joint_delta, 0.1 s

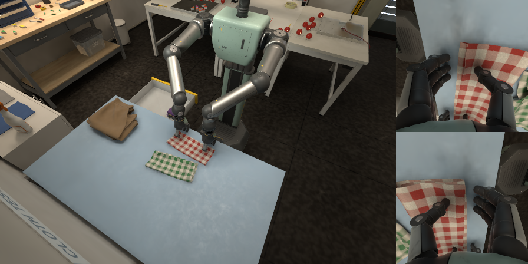R joints 86 8 -115 57 -68 11 -39, 616 -95 820, -5 -1 -100, -100 -2 5, 46, tips 0 -33 145, 23 30 146, 0 31 147, -23 31 147. L joints 86 9 -116 57 -67 13 -39, 621 108 821, -5 0 -100, 100 1 -5, 46, tips 0 34 145, 23 -31 146, 0 -30 147, -23 -30 147. Torso joints 761. Base. Camera 1213 371 1824, -52 -30 -80, -50 87 0

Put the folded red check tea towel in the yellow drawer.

R501521510548498480522499t500501500i500500500m500500500r500500500 L501525513557497476526499t500499500i500500500m500500500r500500500 B500500500
